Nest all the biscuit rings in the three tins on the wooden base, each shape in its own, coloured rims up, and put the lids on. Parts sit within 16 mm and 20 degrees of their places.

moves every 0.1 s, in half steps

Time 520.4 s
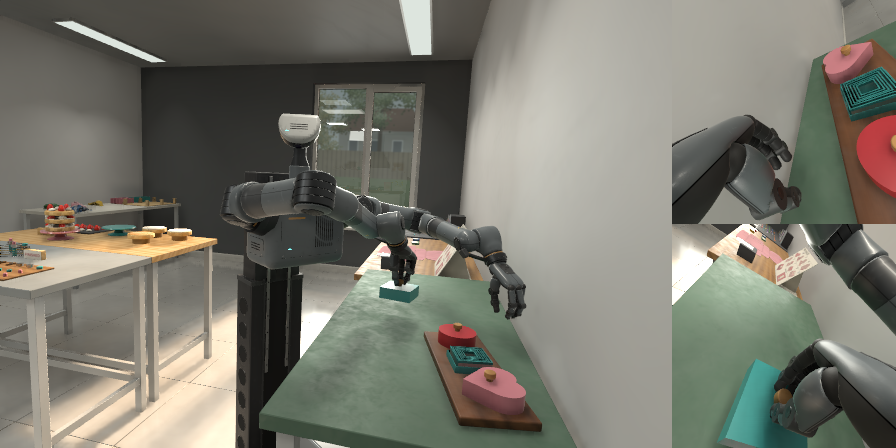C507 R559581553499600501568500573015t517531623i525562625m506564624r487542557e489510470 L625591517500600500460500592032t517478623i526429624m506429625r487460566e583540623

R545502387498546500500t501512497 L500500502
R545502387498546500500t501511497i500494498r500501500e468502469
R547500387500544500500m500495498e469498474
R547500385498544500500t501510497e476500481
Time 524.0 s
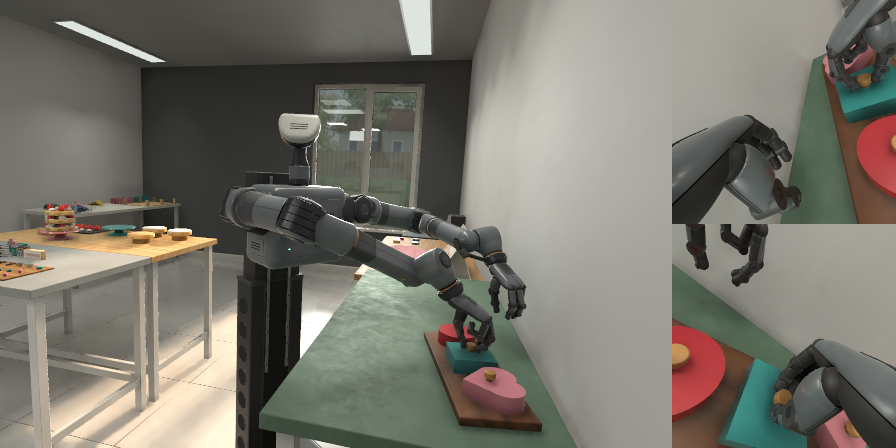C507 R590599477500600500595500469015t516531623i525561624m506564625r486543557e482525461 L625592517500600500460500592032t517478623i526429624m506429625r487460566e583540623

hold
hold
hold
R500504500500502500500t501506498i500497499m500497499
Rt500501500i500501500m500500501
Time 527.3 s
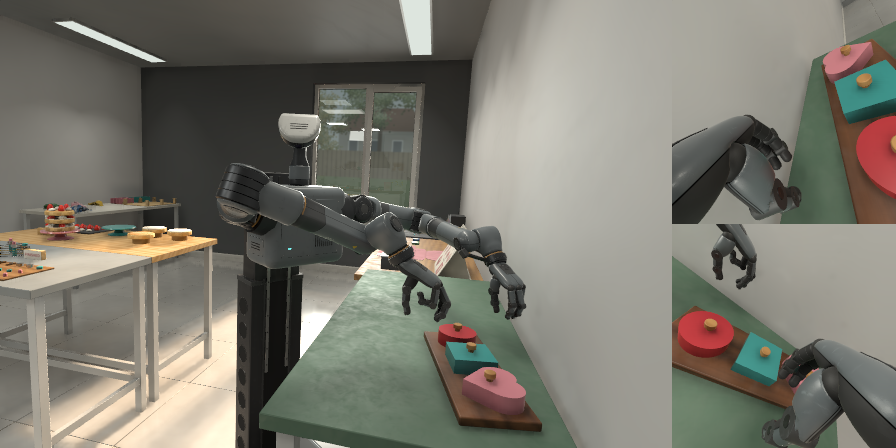C507 R557579475499600500595501468056t517510623i527583624m506583625r487541567e453508448 L625591517500600500460500592032t517478623i526429624m506429625r487460566e583540622

done
